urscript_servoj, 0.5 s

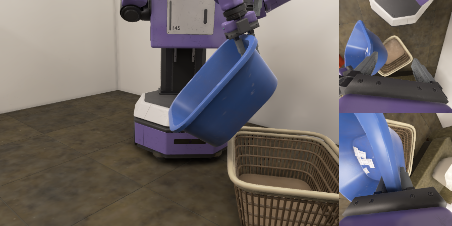R joints 136 -15 36 77 21 -51 45, 502 141 513, 1 42 -91, 3 91 42, 27. L joints 142 62 77 134 90 121 -122, 297 181 644, 0 0 -100, -46 89 0, 94. Torso joints 249. Camera 1405 -172 610, -95 7 -30, 7 100 2
servoj([2.3729, -0.2591, 0.6295, 1.3508, 0.3662, -0.8959, 0.7790]) # right
rq_move(181) # right
servoj([2.4847, 1.0764, 1.3474, 2.3368, 1.5645, 2.1035, -2.1244]) # left
rq_move(0) # left
set_torso([0.249])

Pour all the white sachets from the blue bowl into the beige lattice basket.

servoj([2.1597, -0.3324, 0.7977, 1.0071, 0.1627, -1.0134, 0.9642]) # right
rq_move(255) # right
servoj([2.4833, 1.0774, 1.3477, 2.3407, 1.5649, 2.1006, -2.1208]) # left
set_torso([0.250])
